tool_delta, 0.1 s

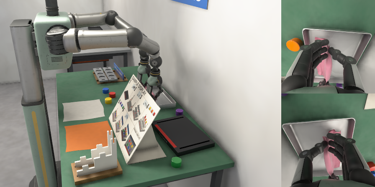R 92 729 1497, -1 100 0, -96 -1 -29, 0, tips 0 -10 143, 23 5 145, 0 8 146, -23 5 145. L 31 726 1691, 0 100 0, 96 0 29, 1, tips 0 9 143, 23 -7 146, 0 -10 146, -23 -6 146. Base. Camera 1617, 0 43 90, 100 -1 0

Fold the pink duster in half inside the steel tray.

R500489506499501500499t500501500i500500500m500497499r500501500 L500511506501499500499t500498499i500500499m500502499r500499500
